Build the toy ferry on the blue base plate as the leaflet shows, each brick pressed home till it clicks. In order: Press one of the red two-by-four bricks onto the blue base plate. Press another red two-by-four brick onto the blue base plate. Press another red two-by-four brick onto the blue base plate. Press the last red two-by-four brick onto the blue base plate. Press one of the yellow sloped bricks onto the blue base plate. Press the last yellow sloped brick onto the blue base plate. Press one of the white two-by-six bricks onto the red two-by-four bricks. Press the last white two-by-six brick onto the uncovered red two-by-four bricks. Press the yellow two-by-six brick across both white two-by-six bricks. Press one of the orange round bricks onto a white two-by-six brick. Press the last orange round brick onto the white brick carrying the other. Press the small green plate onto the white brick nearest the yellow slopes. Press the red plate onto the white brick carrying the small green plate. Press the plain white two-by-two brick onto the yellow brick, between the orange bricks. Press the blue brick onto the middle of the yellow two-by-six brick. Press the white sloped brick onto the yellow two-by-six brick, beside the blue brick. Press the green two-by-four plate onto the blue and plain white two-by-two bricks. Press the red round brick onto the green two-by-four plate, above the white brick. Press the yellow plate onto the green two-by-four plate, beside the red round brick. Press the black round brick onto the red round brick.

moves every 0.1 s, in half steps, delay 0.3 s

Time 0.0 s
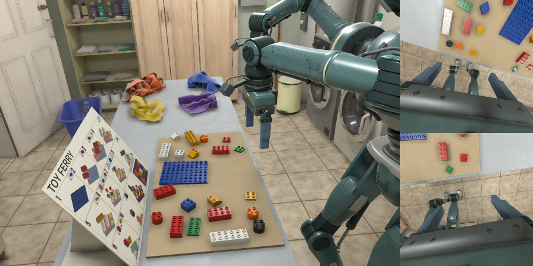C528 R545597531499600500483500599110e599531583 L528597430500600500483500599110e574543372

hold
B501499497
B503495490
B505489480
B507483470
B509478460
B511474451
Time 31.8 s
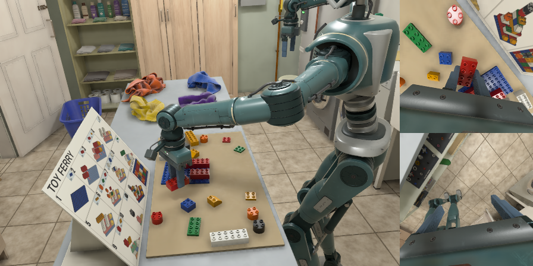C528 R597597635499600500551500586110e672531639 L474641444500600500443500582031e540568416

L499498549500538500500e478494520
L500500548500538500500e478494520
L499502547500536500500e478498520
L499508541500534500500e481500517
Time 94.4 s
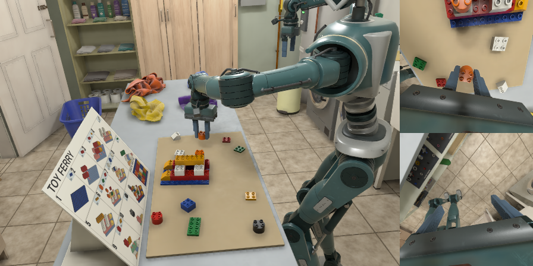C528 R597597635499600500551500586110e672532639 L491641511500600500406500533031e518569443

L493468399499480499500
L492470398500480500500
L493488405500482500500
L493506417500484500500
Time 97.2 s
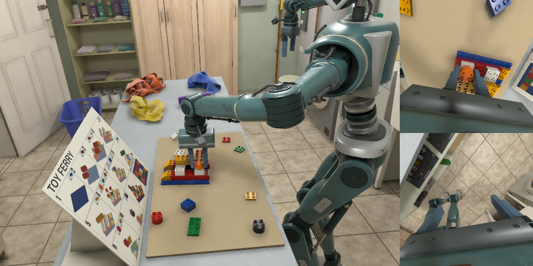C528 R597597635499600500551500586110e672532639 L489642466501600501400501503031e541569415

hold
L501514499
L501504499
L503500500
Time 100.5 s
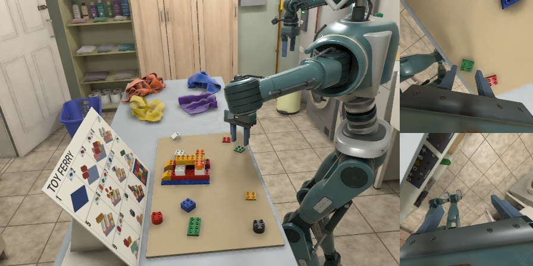C528 R597597635499600500551500586110e672532639 L526647510500600500422500563044e521571438

L497536500
L499522501
L500514500
L500510500
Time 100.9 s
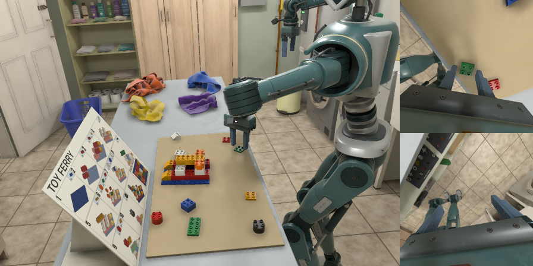C528 R597597635499600500551500586110e672532639 L526651510500600500423500563044e521573439

L500506500
hold
L500502500500500500477
hold
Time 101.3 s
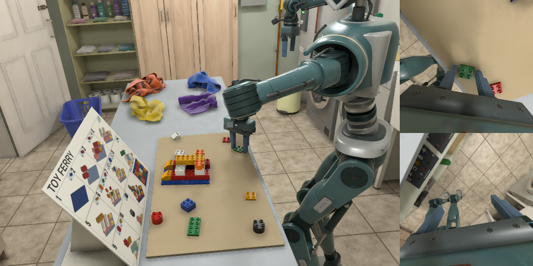C528 R597597635499600500551500586110e672532639 L526655510500600500423500564044e520574440

hold
hold
hold
hold
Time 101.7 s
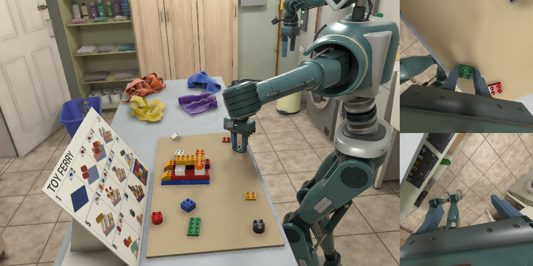C528 R597597635499600500551500586110e672532639 L526655510500600500423500564031e520574440

L499498499
L495480497500498500500
L485458492500496500500
L459448481500484500500e514472471
L433448466500474500500
L413456457500466500500
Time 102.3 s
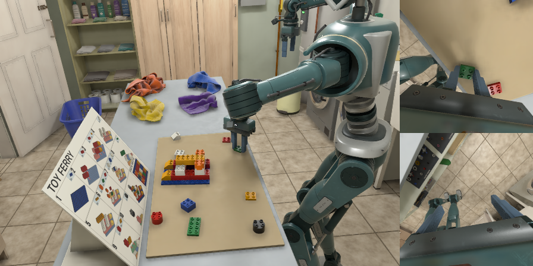C528 R597597635499600500551500586110e672532639 L526655510500600500423500564031e521574439

L408462454500464500500
L405466453500464500500
L405466453500466500500
L402466453500466500500
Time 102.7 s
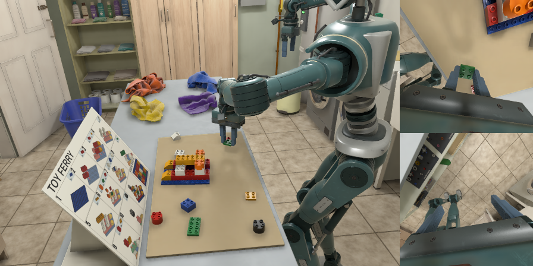C528 R597597635499600500551500586110e672532639 L516644505500600500415500553031e525569432

L404470452499464501500
L408476454499466501500
L416486460499470501500e494492511
L439506471500480500500e491494514
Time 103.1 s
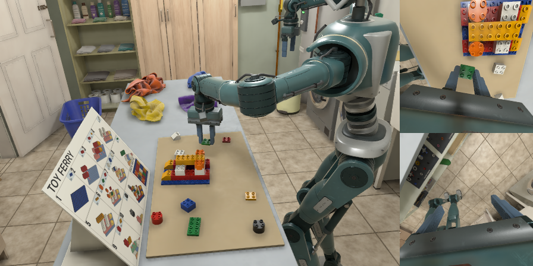C528 R597597635499600500551500586110e672532639 L493636493501600501403500526031e528567428

L464522484499490501500
L485520492
hold
hold
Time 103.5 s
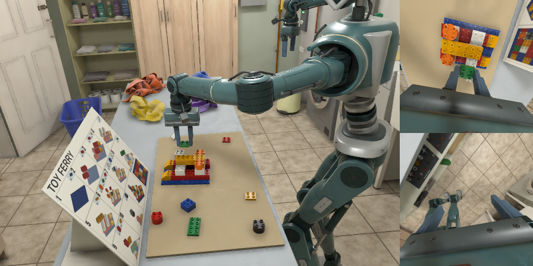C528 R597597635499600500551500586110e672532639 L476633484501600500400501504031e526566430

hold
L500520500498500504500
L500538500495500507500
L500538500494500505500
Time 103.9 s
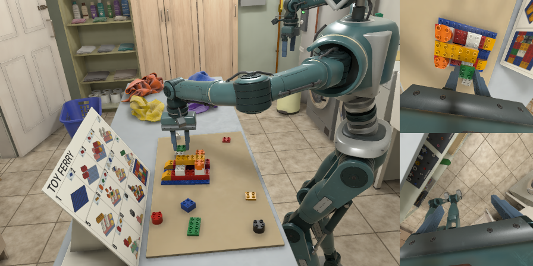C528 R597597635499600500551500586110e672532639 L474636483500600500400500503031e526567431

L500526500
L496516498
L493508495
L495506494504500496500
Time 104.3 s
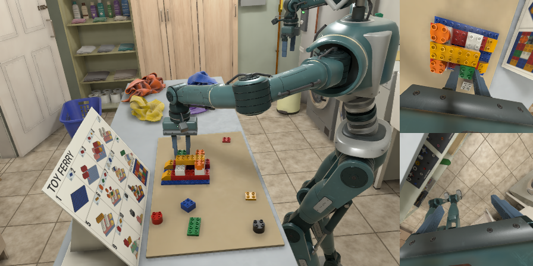C528 R597597635499600500551500586110e672532639 L474641483497600497400497503031e525568432

L497510497507500493500
L497518497
L499528499
L499530499
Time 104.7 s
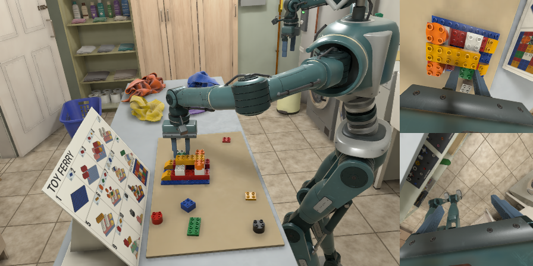C528 R597597635499600500551500586110e672532639 L474643483498600498400498503031e525569432

hold
L499516499
L500504497
L499502499
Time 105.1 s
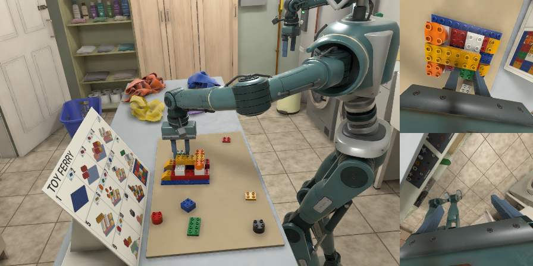C528 R598597635499600500551500586110e672532639 L474644483499600500400499503031e525569433

L499500499
hold
hold
L499500499500500500514
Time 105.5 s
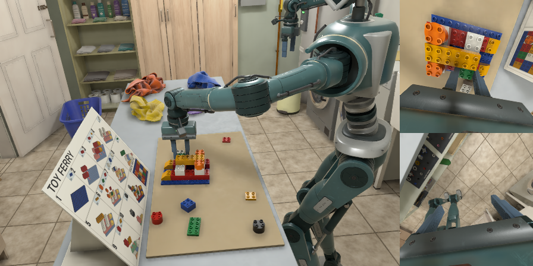C528 R597597635499600500551500586110e672532639 L474644483500600500400500503031e525569432

hold
hold
hold
L501498501
